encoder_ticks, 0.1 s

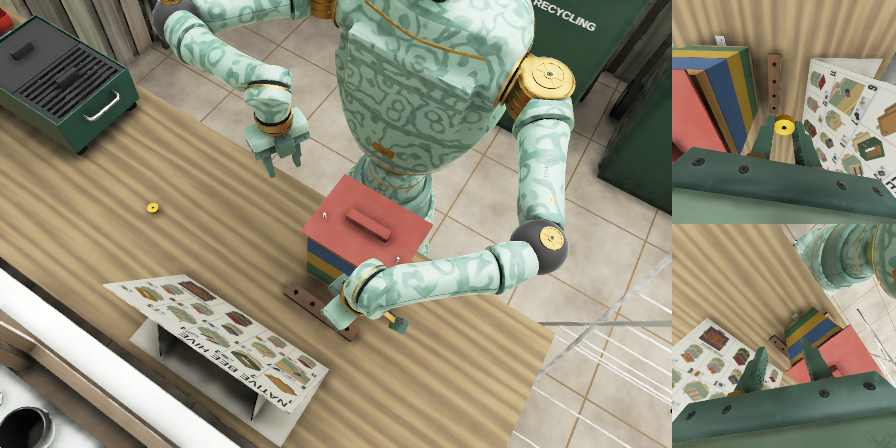R joints 95 39 -78 120 134 -115 -121, 394 -115 319, 0 12 -99, -87 48 6, 46. L joints 89 30 -83 77 -115 99 94, 557 131 243, -4 -26 -97, 98 -20 1, 25. Torso joints 344. Base. Camera 853 245 1175, -42 -21 -88, -55 83 7
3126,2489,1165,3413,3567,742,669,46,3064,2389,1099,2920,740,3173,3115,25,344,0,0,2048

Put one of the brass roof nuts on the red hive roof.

3077,2565,1151,3402,3506,765,698,46,3113,2447,1118,3032,746,3228,3196,17,344,0,0,2048
